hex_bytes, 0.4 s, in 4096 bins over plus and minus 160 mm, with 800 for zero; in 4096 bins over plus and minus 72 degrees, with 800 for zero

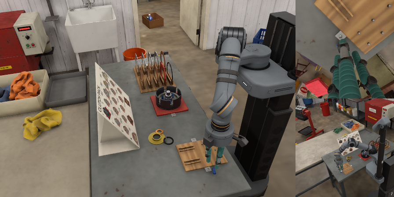R 222 808 631, 1 100 2, -18 -1 98, 32. Base. Camera 1753, -4 60 80, 100 6 0

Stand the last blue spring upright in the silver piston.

7D37248467FD8007F7C03800800800
